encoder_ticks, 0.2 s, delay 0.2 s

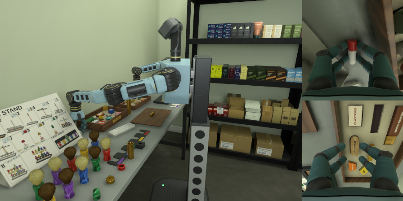R joints 95 85 -104 121 -95 81 -130, 385 -354 77, 1 0 -100, 97 -25 1, 30, tips 18 -23 131, 19 23 131, -19 23 131, -19 -23 131. L joints 77 20 -85 44 -99 81 -105, 617 202 16, 0 0 -100, -64 -77 0, 17, tips 19 15 132, 19 -18 132, -19 -17 132, -19 16 132. Torso joints 699. Base. Camera -14 1208 553, 17 -94 -30, -98 -17 -1
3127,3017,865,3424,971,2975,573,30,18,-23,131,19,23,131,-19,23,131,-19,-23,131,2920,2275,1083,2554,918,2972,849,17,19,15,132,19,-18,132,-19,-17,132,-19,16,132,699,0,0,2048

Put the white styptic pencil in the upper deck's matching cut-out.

3162,2955,836,3579,963,2988,788,30,18,-23,131,19,24,131,-19,23,131,-19,-23,131,2925,2277,1084,2558,919,2978,851,0,19,4,127,19,1,124,-19,0,124,-19,-1,124,697,0,0,2048
